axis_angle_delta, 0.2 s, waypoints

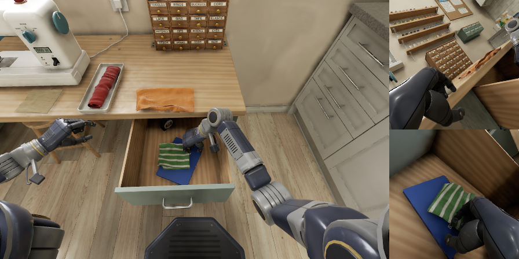R 463 5 63, 0 -10 -99, -2 99 -10, 13, tips 15 27 124, 15 67 125, 7 43 74, -10 40 66, -22 39 60. L 456 380 229, 57 -48 -67, -51 43 -74, 22, tips 15 -21 124, 15 -73 125, 7 -44 74, -10 -40 66, -21 -39 59. Base. Head 0 55. Camera 105 2 744, 57 0 -82, 0 -100 0

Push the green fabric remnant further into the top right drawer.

right position: -0.1 -0.3 1.0; rotation: 0.90 0.01 0.44 1.2; gripper: 1.3; thumb: 0.0 0.0 0.0; index: 0.0 0.0 0.0; middle: 0.0 0.0 0.0; ring: 0.0 0.0 -0.1; little: 0.1 0.0 -0.1
left position: 0.0 0.0 0.0; rotation: -0.53 -0.83 -0.20 0.3; gripper: 2.2; thumb: 0.0 -0.1 0.0; index: 0.0 0.0 0.0; middle: 0.0 0.0 -0.1; ring: 0.0 0.0 0.0; little: -0.1 0.0 -0.1
base: 0.0 0.0 -0.1
